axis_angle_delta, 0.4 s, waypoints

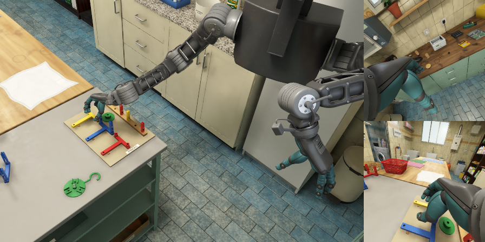R 393 -639 122, 38 -28 -88, -33 -93 16, 40, tips 15 19 124, 23 74 126, 6 74 125, -9 40 67. L 590 191 466, 5 -9 -99, -24 -97 7, 96, tips 15 12 123, 21 -106 124, 4 -106 125, -13 -107 122. Base. Camera 1172 71 1149, -65 -25 -72, -43 90 8

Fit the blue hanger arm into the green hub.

right position: 1.3 1.4 -0.6; rotation: 0.58 0.81 -0.04 27.6; gripper: 4.0; thumb: 0.0 0.0 0.0; index: 0.0 0.0 0.0; ring: 0.0 0.0 0.0
left position: 0.0 0.0 0.0
